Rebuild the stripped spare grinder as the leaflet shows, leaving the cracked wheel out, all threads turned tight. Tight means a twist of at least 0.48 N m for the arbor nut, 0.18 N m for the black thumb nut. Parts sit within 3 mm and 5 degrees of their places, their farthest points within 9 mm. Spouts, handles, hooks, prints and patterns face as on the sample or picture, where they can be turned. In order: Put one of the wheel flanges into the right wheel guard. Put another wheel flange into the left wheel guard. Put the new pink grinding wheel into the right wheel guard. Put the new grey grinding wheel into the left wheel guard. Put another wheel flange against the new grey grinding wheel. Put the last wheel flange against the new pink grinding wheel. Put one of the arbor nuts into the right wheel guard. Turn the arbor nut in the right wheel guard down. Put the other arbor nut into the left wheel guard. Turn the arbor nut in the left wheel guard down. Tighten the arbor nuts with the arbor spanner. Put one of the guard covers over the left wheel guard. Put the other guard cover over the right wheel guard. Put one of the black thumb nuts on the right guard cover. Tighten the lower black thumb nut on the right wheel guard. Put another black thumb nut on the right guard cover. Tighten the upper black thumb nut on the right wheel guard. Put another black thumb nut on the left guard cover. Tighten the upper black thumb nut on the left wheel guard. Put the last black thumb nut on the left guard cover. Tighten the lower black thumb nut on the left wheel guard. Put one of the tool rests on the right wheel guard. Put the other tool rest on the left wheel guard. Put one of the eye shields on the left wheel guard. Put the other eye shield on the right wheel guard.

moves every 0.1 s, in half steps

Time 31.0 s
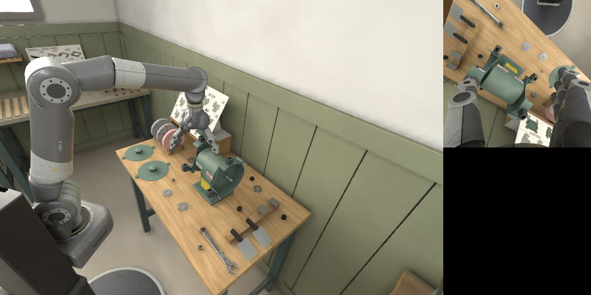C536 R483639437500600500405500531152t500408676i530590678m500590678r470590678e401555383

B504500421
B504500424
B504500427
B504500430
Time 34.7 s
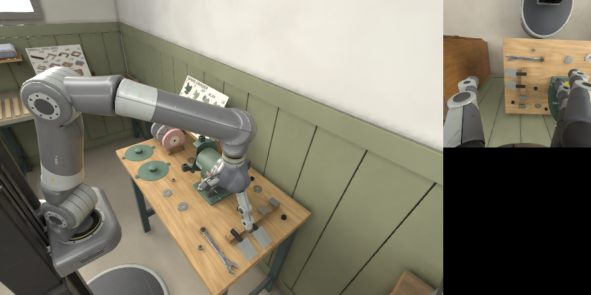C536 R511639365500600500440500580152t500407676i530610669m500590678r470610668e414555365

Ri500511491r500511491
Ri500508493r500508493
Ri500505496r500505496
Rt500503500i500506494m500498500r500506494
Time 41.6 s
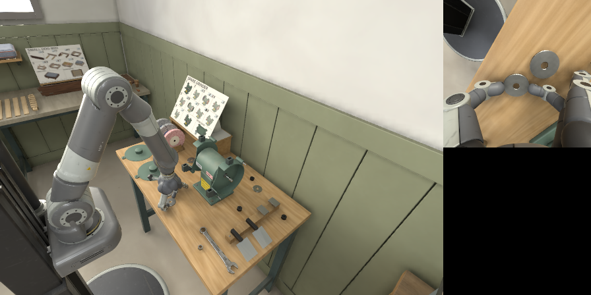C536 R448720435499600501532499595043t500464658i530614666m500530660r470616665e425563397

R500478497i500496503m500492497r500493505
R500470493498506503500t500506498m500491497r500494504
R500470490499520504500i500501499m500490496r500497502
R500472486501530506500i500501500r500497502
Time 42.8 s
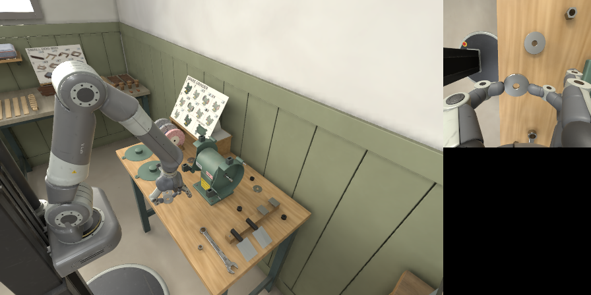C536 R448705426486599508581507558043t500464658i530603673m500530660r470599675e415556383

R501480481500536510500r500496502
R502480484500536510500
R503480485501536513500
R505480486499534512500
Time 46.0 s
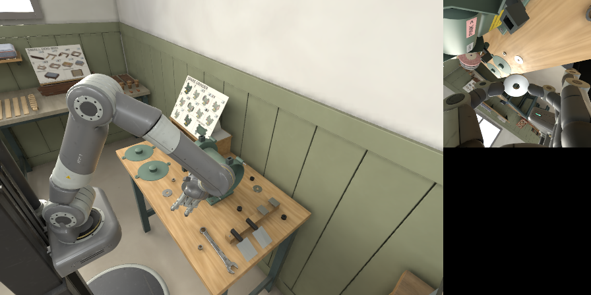C536 R474673415455570556477551417043t500464658i530602674m500530660r470595676e430561375

R532496496496526527500
R534498497496524527500
R534498497498524528500
R535500495498524528500
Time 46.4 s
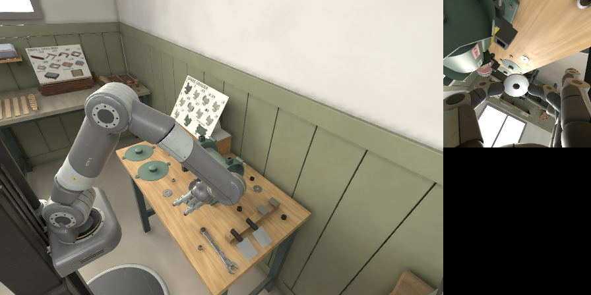C536 R481673415453562563451541423043t500464658i530602674m500530660r470595676e439566375

R538502495498524528500
R540502496499524529500
R541504497500522532500
R542506496500520532500e552542485
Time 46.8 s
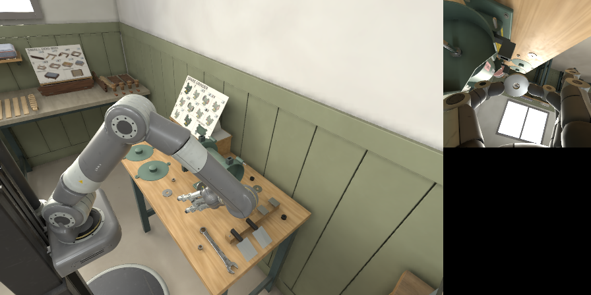C536 R490673414451552570431526433043t500464658i530602674m500530660r470595676e449573374

R545508495500518532500
R548508495501516533500
R551510497503516534500
R556512498503514534500
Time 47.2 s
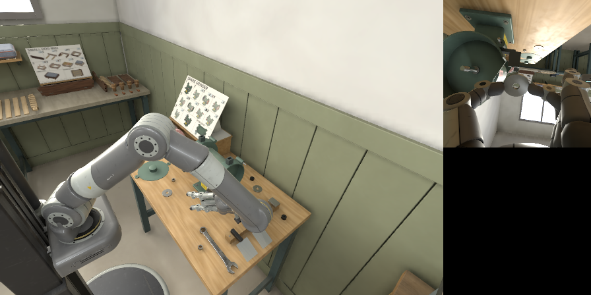C536 R501674413449539577418506443043t500464658i530602674m500530660r470595676e461584371

R559512500505510535500
R567514503506508536500
R573516507506506536500
R557514509505504528500
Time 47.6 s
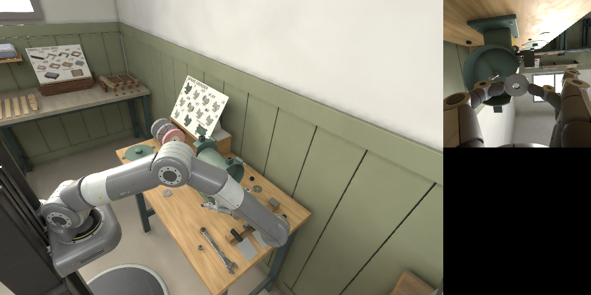C536 R515677414445522580417484447043t500464658i530602674m500530660r470595676e474604366

R525506506504502512500
R503498502
hold
hold
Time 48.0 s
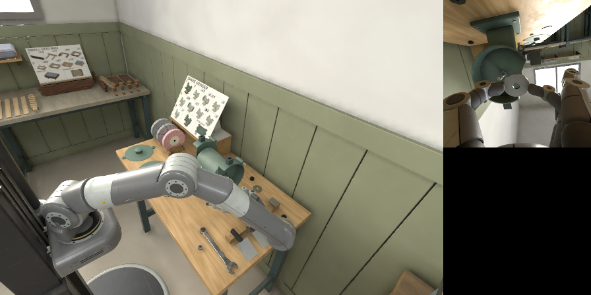C536 R519678415444517581417480447043t500464658i530602674m500530660r470595676e477609365

R519508535505496513500e520550497
R534512566510494527500e536598491
R526514570510494527500e528590495
R506506553508496516500e514554500
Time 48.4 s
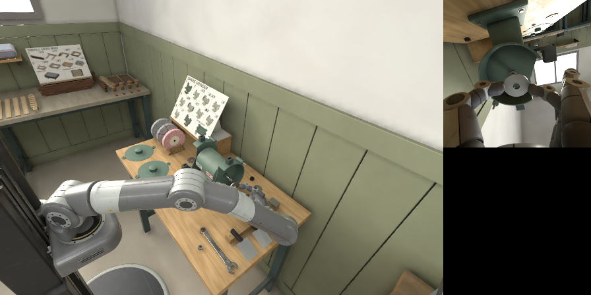C536 R524680425439505579423471443043t500464658i530602674m500530660r470595676e482624364

R495498531505498506500e505522503
R498500510
hold
hold
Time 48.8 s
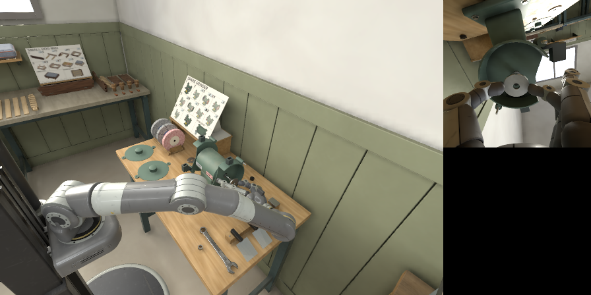C536 R523680429438501579425470441043t500464658i530602674m500530660r470595676e482627364

hold
hold
R500498503
R499496504
R497496508
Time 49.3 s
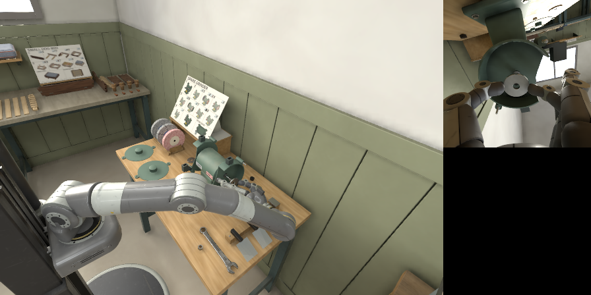C536 R523679430438501579425471441043t500464658i530602674m500530660r470595676e482627365

R494498508
R493500507
R494500505
R495500507
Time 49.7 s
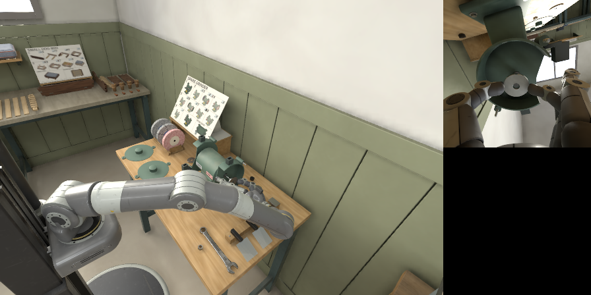C536 R522679431438501579425471441043t500464658i530602674m500530660r470595676e482625366

R494498508
hold
hold
R500500500
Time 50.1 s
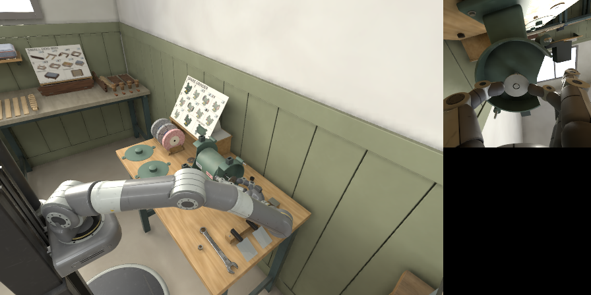C536 R521679432438501579425471441043t500464658i530602674m500530660r470595676e482624366

hold
R499500502
R493500507
R488500514
R485498518
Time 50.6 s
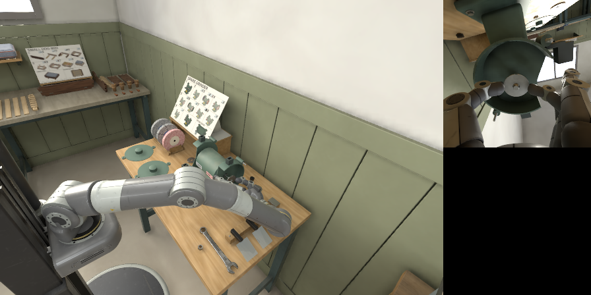C536 R520679434438501579425471441043t500464658i530602674m500530660r470595676e481623368

R483500520
R483500520
R483500520
R487498518
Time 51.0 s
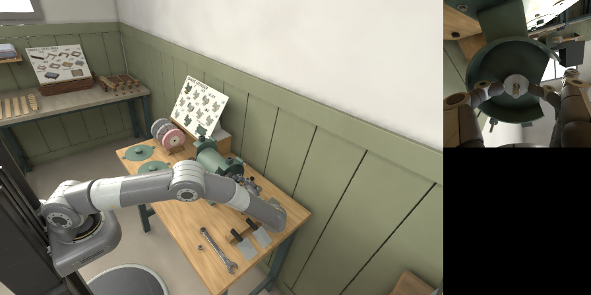C536 R516679438438501579425471441043t500464658i530602674m500530660r470595676e480620371

R490500515
R494500508
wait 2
Rt500503499i500503498m500495499
R500498500t500499500i500501500m500499500
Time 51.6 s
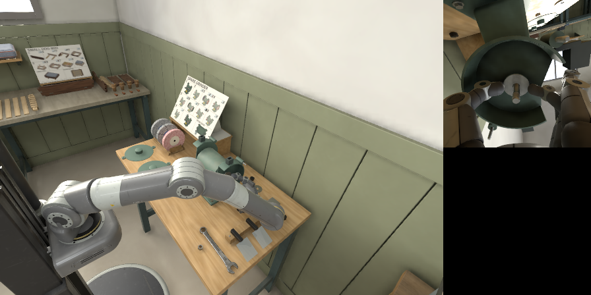C536 R515679440438501579425471441043t500464658i530601674m500530660r470595676e480619372

Rt500499502m500502500
R502500497
R510500485t500499502
R524500470t500499500i500507496m500504501r500508496
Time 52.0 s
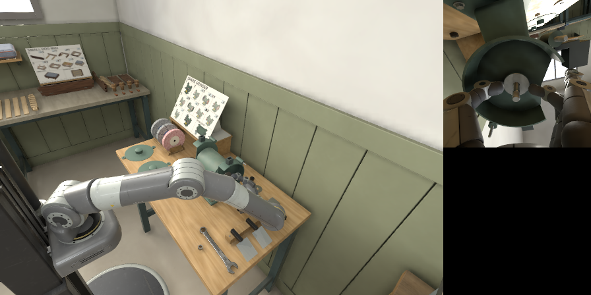C536 R516679439438501579425471441045t500463660i530602674m500532660r470595676e480620371

R541500448498500499500t500500499i500513491r500517491
R546500432495500497500i500511492r500519489
R510492426491500489500i500510493r500516490
R466482430485498477500i500512491r500510492e472412463
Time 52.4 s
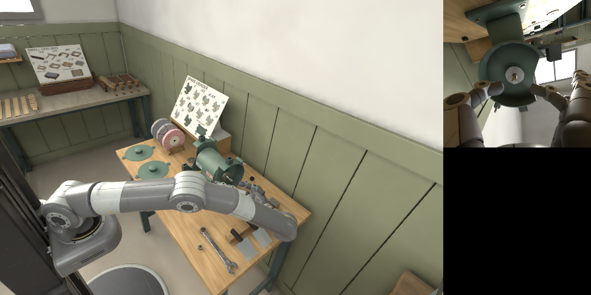C536 R523679425438507578424471442048t500463659i530613666m500535661r470613667e481622363

R434474441481494472500i500511491r500510492e454378475
R421476449479492471500r500508493e441372493
R417478458479488471500e434378507
R415478464479484471500i500504496r500502498
